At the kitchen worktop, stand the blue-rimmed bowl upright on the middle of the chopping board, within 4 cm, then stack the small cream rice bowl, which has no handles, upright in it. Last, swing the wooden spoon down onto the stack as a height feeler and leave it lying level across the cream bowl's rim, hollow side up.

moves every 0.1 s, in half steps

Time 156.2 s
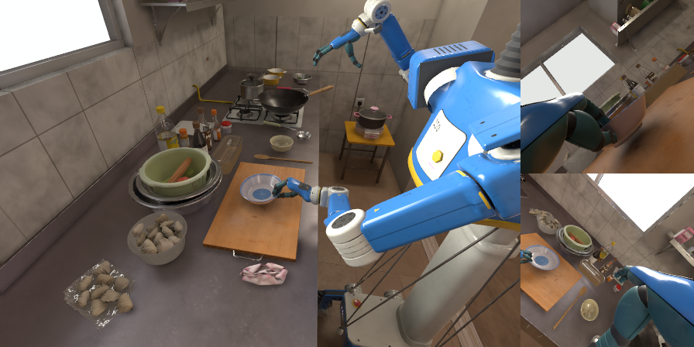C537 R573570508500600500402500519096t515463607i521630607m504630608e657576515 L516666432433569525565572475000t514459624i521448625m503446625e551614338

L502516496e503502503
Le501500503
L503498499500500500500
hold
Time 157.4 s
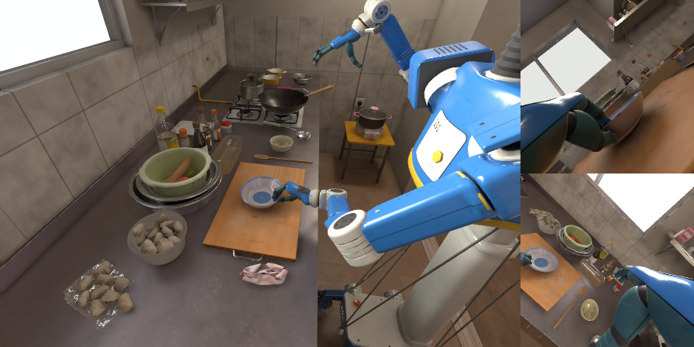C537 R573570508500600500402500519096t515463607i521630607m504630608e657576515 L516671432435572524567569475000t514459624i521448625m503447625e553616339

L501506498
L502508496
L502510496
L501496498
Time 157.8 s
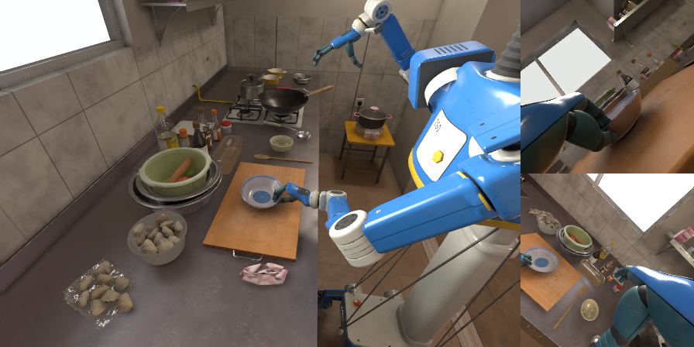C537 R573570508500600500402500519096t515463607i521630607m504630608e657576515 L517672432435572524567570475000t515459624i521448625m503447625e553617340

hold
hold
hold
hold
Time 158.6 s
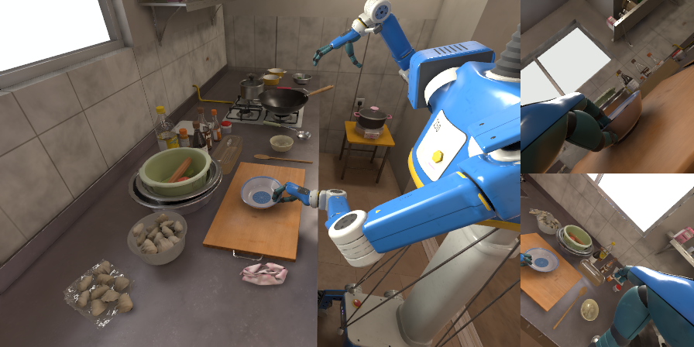C537 R573570508500600500402500519096t515463607i521630607m504630608e657576515 L516671432435572524567569475000t515461625i521447626m503446625e553616339

Lt500503500i500496500m500496500
Lt500507499i500492499m500492499
Lt500513500i500486499m500487500
Lt500510500i500489500m501491500
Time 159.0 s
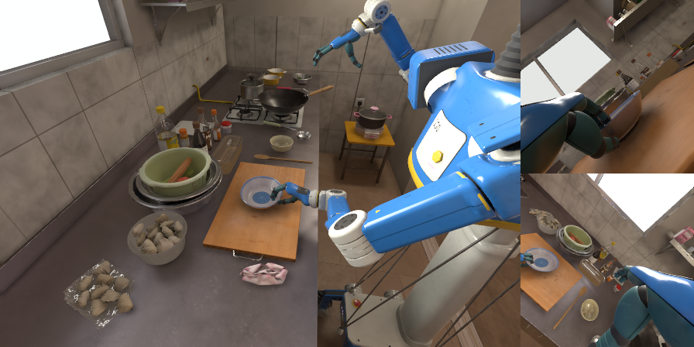C537 R573570508500600500402500519096t515463607i521630607m504630608e657576515 L516671432435572524567569474019t514470624i521436625m503436625e553616339

Li500494500
Lt501501500
hold
R497504501500502500500 L506490496
R485524509500504500500 L514476493
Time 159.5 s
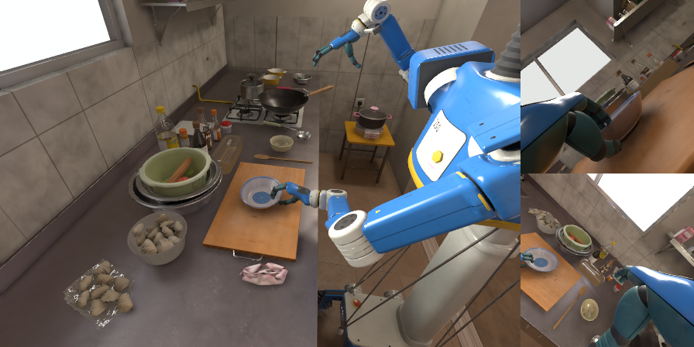C537 R572571508500600500402500520096t515463607i521630607m504630608e657576515 L517670432435572524567569474025t515473624i521433625m504434625e553616339

R472546521500508500500 L521458485t500510500i500490500m500490500
R459564531500512500500 L529440477t500522500i500478500m500478500
R451576536502516501500 L524436458501496498500t500532500i500468500m500468500e479480461
R448582537502516501500 L509444430501492498500t500530499i500471499m501472501e478476443
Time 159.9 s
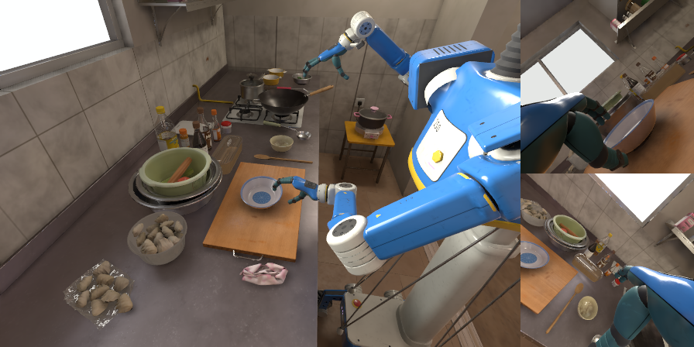C537 R564584515501600500404501528096t515463607i521630607m504630608e657578515 L521660426435573523568569476077t515498625i522406626m504407626e550614333

R447584539502516501500 L491458406500488496500t500520498m501481500e481474425
R447584541501516503500 L479470392500488496500e485474414
R445584540501516503500 L474476390500488496500m500497499e491470412
R445584540501516503500 L475478392499488497500e496468414
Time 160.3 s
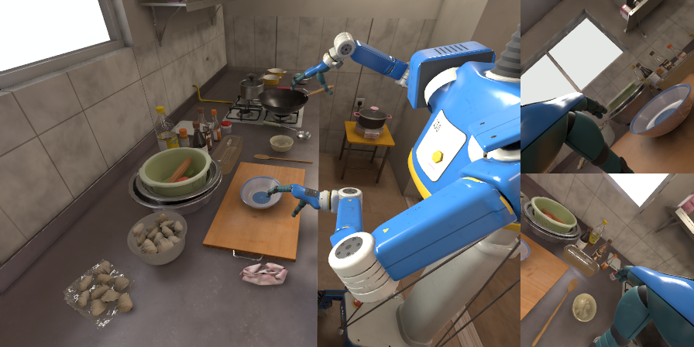C537 R553602523501600499408501538096t515463607i521630607m504630608e655580515 L517654405436575518572567481096t515513623i522394624m504394625e547608316

R445584540502516501500 L474478394499488497500e500466416
R446586543502518501500 L473478392499488497500e504462415
R447584541501516503500 L472478394500488496500e508458417
R448586542501516503500 L473478392500488496500e512452418
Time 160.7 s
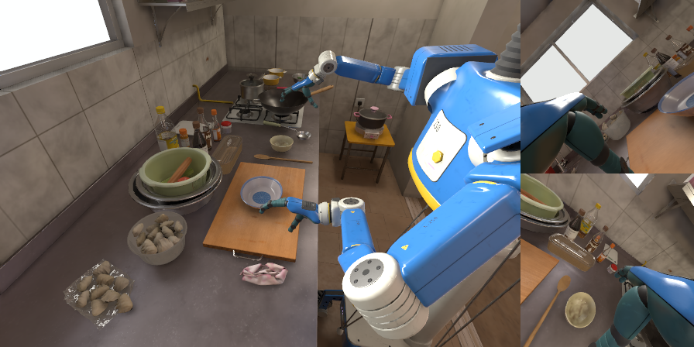C537 R542619532501600499412501548096t515463607i521630607m504630608e647583516 L512650384437577513575564486096t515513623i522394624m504394625e548600299

R451590536501516503500 L473478392500488496500e517450421
R456592534502518501500 L474478390500486496500e521446422
R461592527502516501500 L473478392500486496500e525444428
R467588523502514501500 L474478394499488497500e528442432
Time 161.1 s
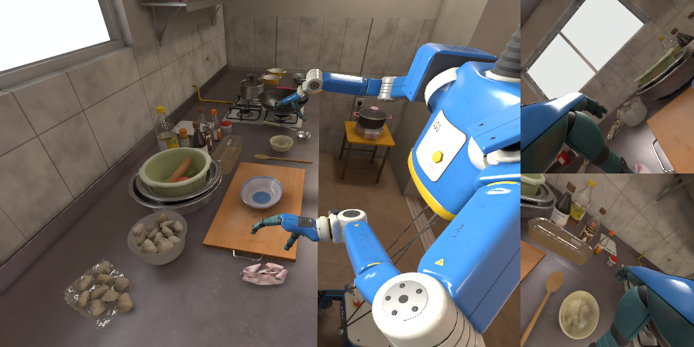C537 R533638539501600500418501558096t515463607i521630607m504630608e637593514 L506646363438579507578562493096t515513623i522394624m504394625e552590283

R475582518501514503500 L475478397499488497500e530442437
R481572514501512503500 L477480402500488496500e532444444
R487560512501510503500 L478482411500490496500e530446452
R488546508502508501500 L483484426499492497500
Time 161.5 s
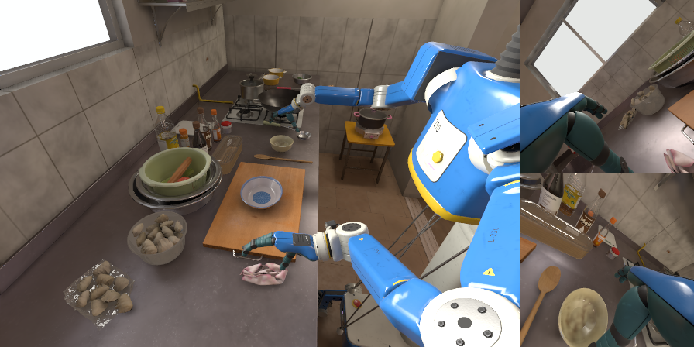C537 R529653542500600500423500564096t515463607i521630607m504630608e631601510 L501643344440580502580560498096t515513623i522394624m504394625e558578271

R492534503502506501500 L485486436499492497500
R496516500 L489488448
L491490459500496500500
L498494480500498500500
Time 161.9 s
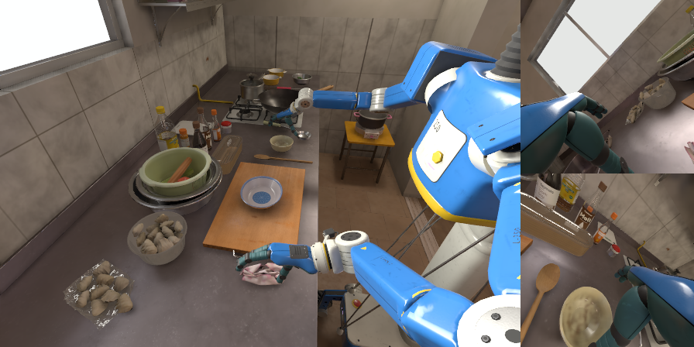C537 R528656543500600500424500565096t515463607i521630607m504630608e629603508 L499641335441581500581559501096t515513623i522394624m504394625e563572266

L501496492
hold
hold
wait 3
R505492498
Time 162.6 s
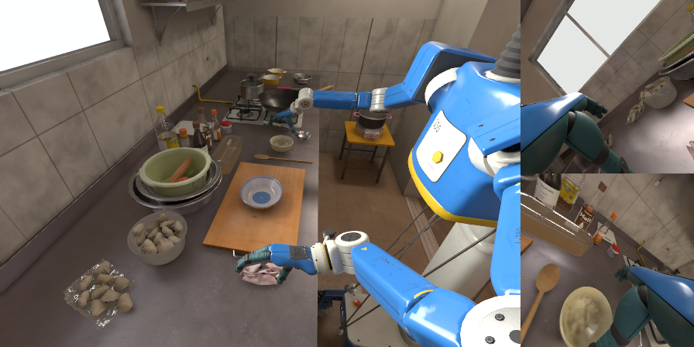C537 R528656543500600500424500565096t515463607i521630607m504630608e629603508 L499641335441581500581559501096t515513623i522394624m504394625e563572266

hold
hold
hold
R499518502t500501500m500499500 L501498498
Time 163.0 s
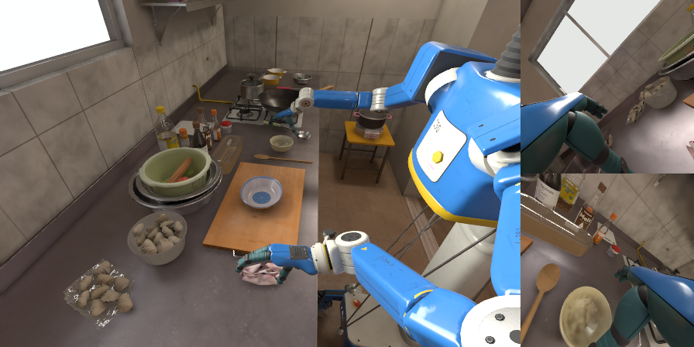C537 R529656542500600500424500565096t515463607i521630607m504630608e629603509 L499641335441581500581559501096t515513623i522394624m504394625e563572266

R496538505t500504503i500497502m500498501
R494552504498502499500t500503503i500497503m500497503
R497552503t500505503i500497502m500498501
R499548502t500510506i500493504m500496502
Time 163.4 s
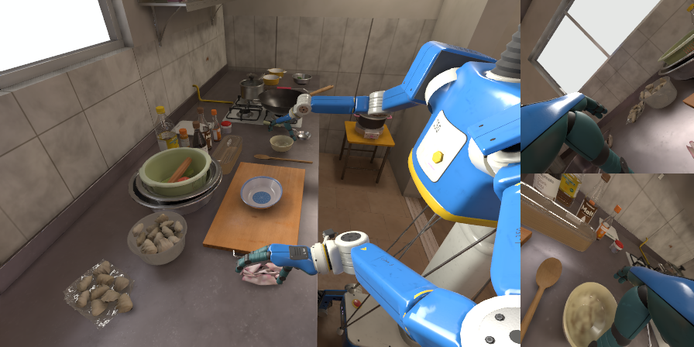C537 R527665544500600499425501566096t515467609i521627609m504628610e626606506 L499641335441581500581559501096t515513623i522394624m504394625e563572266

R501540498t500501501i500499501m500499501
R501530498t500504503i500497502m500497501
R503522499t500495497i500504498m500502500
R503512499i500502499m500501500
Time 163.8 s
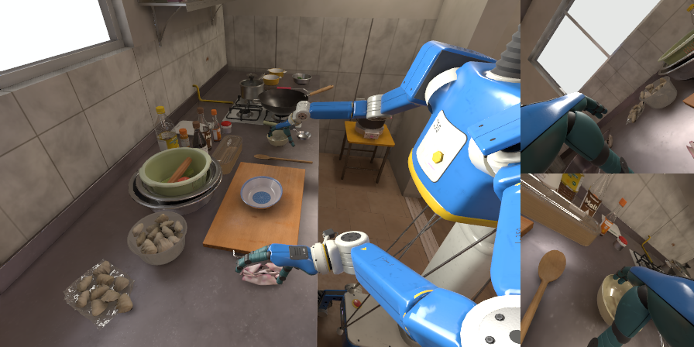C537 R527672544500600500425500566096t515471612i521625610m504625611e625609504 L499641334441581500581559501096t515513623i522394624m504394625e563572266

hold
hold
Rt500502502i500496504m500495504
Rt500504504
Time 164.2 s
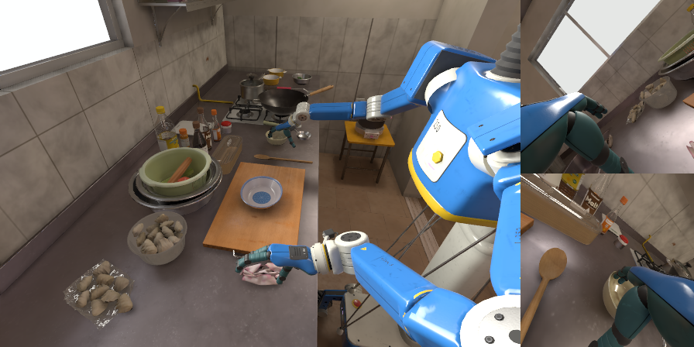C537 R527673544500600499425501566096t515468610i521626610m504626612e625609504 L499641335441581500581559501096t515513623i522394624m504394625e563572266

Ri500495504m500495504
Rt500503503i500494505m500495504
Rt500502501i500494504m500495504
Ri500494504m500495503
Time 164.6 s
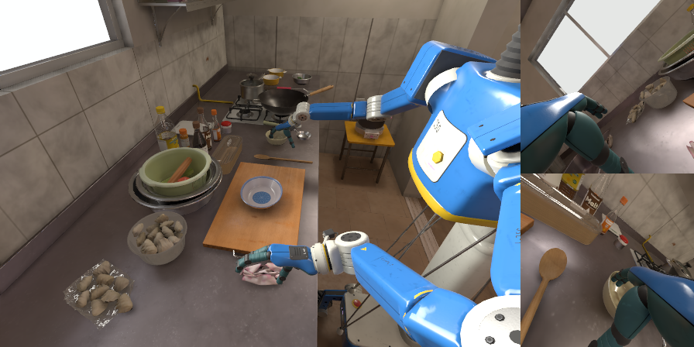C537 R527673544500600499425501566096t515472614i521619616m504619618e625609504 L499641334441581500581559501096t515513623i522394624m504394625e563572266

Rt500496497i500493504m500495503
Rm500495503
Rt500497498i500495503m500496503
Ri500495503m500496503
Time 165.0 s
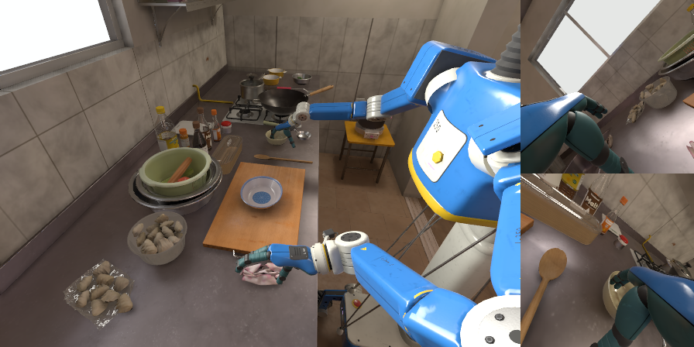C537 R527673544500600500425501566096t515469612i521612620m504613621e625609504 L499641335441581500581559501096t515513623i522394624m504394625e563572266

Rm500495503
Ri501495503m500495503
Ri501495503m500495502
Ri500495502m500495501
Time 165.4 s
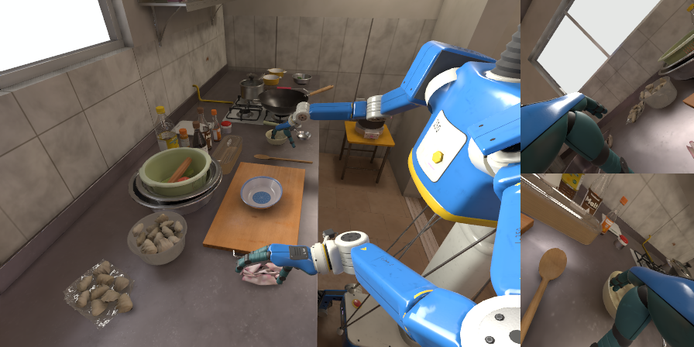C537 R527673544500600500425501566096t515469612i521607624m504607625e625609504 L499641335441581500581559501096t515513623i522394624m504394625e563572266

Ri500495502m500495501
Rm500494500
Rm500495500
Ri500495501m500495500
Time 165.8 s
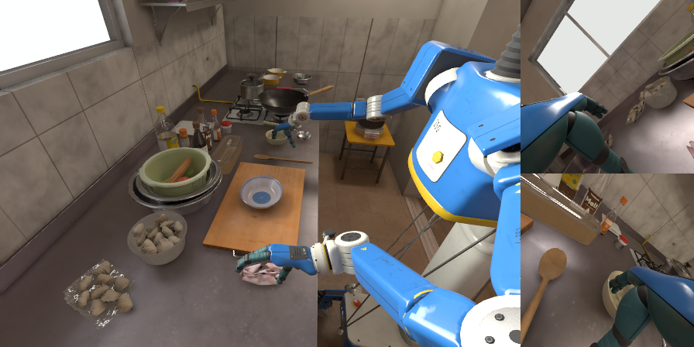C537 R527673544500600500425501566096t515469612i521603625m504601625e625609504 L499641335441581500581559501096t515513623i522394624m504394625e563572266

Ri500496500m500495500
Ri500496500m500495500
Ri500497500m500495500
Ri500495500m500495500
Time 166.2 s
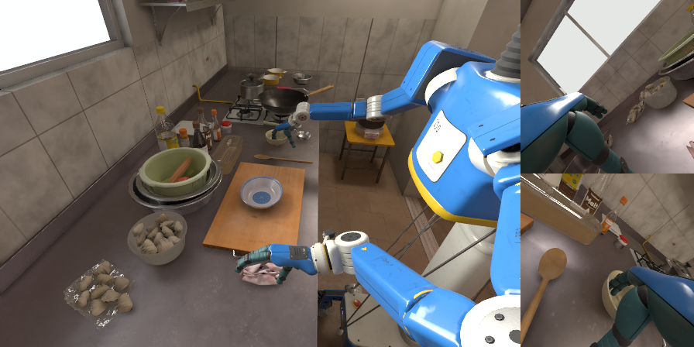C537 R527673544500600499425501566096t515469612i521598625m504595625e625609504 L499641335441581500581559501096t515513623i522394624m504394625e563572266

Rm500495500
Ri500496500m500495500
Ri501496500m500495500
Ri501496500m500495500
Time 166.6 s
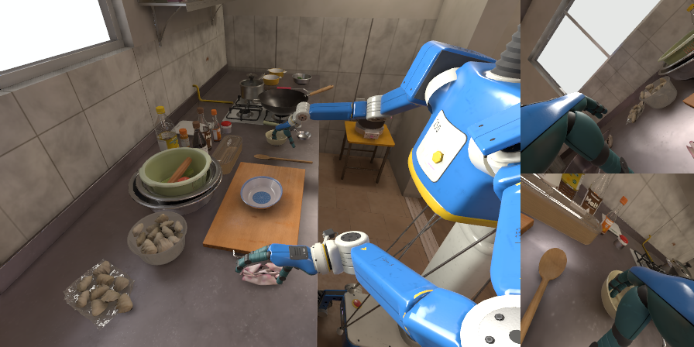C537 R527673544500600499425501566096t515469612i521593625m504588625e625609504 L499641335441581500581559501096t515513623i522394624m504394625e563572266

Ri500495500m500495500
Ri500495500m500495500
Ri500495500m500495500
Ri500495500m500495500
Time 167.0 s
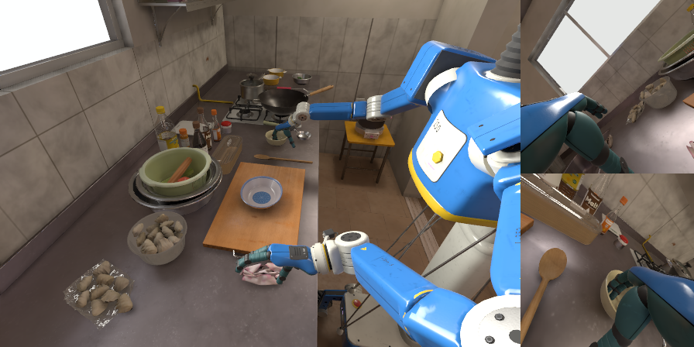C537 R527673544500600499425501566096t515469612i521587625m504582625e625609504 L499641335441581500581559501096t515513623i522394624m504394625e563572266

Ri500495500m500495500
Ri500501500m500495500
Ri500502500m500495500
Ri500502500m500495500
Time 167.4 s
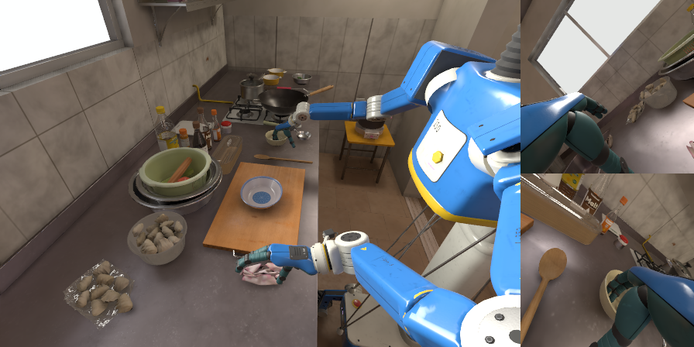C537 R527673544500600499425501566096t515469612i521586625m504576625e625609504 L499641335441581500581559501096t515513623i522394624m504394625e563572266

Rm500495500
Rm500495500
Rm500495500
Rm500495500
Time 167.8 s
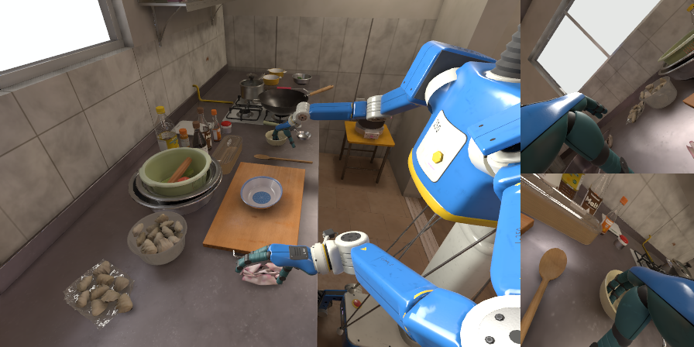C537 R527673544500600499425501566094t515469612i521586625m504570625e625609504 L499641335441581500581559501096t515513623i522394624m504394625e563572266

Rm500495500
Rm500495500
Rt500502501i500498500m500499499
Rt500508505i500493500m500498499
